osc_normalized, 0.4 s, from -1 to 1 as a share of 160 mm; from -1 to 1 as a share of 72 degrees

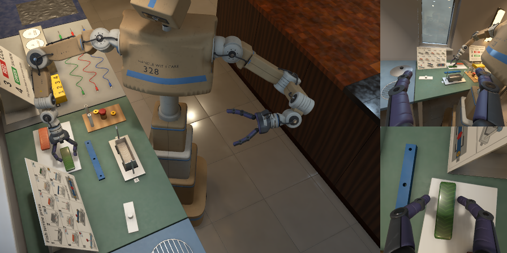R 306 -481 66, 38 26 -89, 56 -83 -1, 56, tips 0 -36 146, 0 36 147. L 348 301 449, 17 -98 -14, -96 -20 19, 126, tips 0 75 146, 0 -74 147. Base. Camera 1225 161 1528, -62 -2 -78, -7 100 3

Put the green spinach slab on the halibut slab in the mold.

[0.008, -0.060, -0.038, 0.003, -0.005, -0.039, 0.12, 0.000, 0.000, 0.000, 0.000, 0.000, 0.000, 0.002, 0.000, -0.001, 0.000, 0.000, 0.000, -1.00, 0.000, 0.000, 0.000, 0.000, 0.000, 0.000, 0.000, 0.000, 0.000]
